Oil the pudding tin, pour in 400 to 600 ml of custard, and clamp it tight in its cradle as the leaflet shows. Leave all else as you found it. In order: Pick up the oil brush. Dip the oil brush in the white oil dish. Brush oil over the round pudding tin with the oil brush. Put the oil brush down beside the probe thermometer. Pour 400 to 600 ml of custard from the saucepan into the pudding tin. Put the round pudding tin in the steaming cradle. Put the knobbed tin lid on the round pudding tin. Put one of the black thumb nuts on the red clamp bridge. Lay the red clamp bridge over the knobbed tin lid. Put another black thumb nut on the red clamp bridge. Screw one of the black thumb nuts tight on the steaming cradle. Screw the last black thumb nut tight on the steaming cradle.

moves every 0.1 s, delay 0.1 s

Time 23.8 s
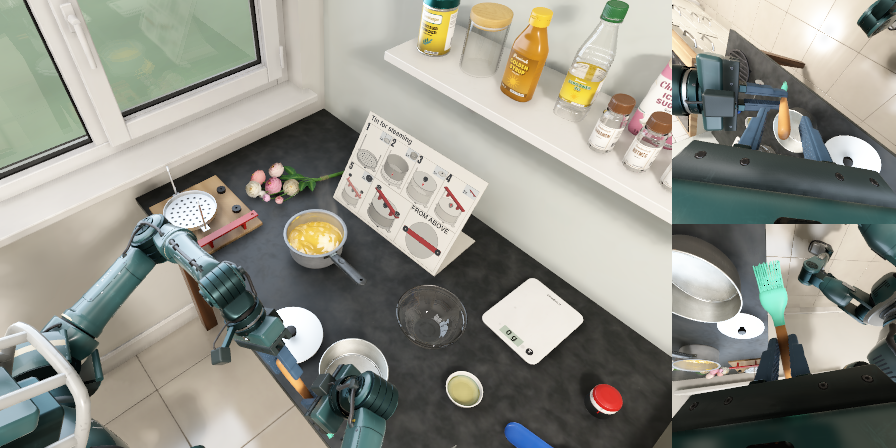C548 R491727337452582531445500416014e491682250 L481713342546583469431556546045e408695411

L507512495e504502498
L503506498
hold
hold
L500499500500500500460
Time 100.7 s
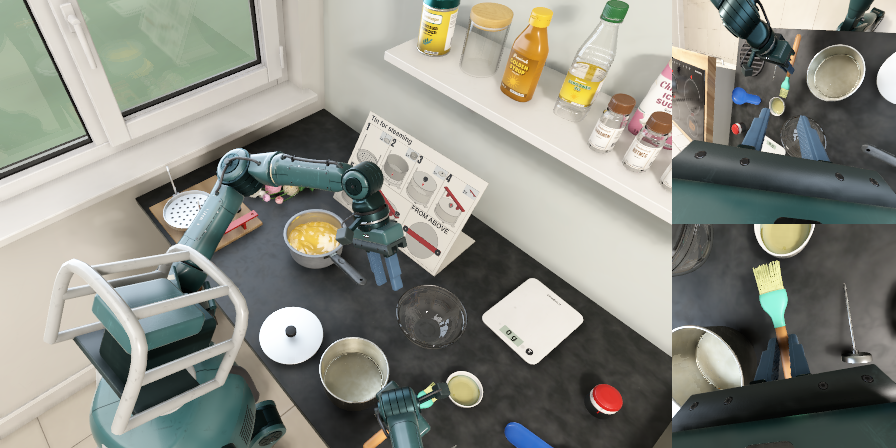C548 R541762341521594527563508423014e528680258 L529698382526583450446555563039e451677442

R501522497498495497500e508520500
R500516499e506517499
R500508500500500500500e503508501
R500504500
hold
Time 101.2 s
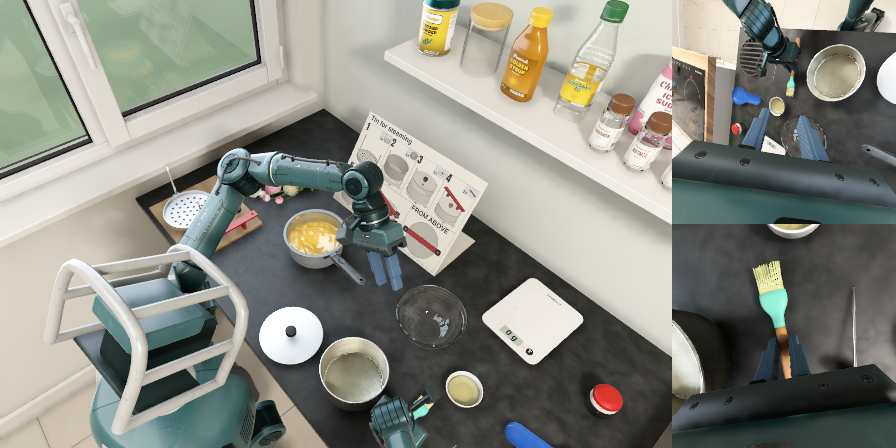C548 R541772339524594525572500430014e531689258 L529698382526583450446555563039e451677442

hold
hold
R500501500
R500503500
R500505500
R500505500
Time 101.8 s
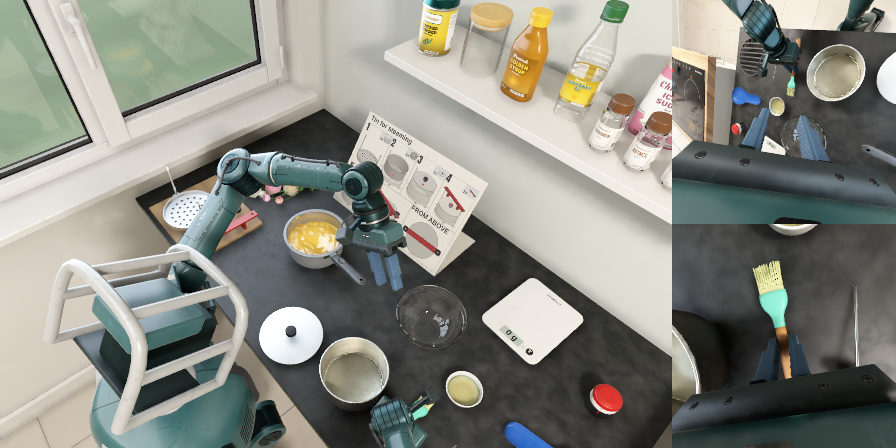C548 R541773339524594525572500430014e531689258 L529698382526583450446555563039e451677442

R499504500
R500500500
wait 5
R499500500500500500522
hold
hold
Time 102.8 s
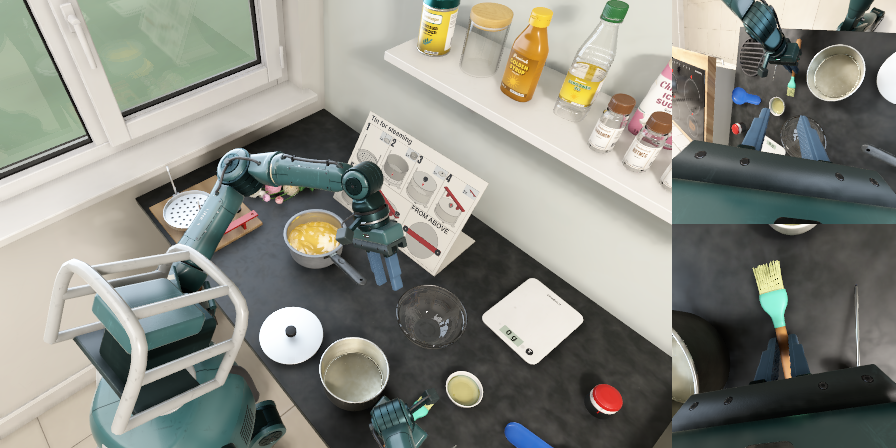C548 R541773339524594525572500430017e531689258 L529698382526583450446555563039e451677442

hold
hold
hold
R500498500
R500493500
R500485500
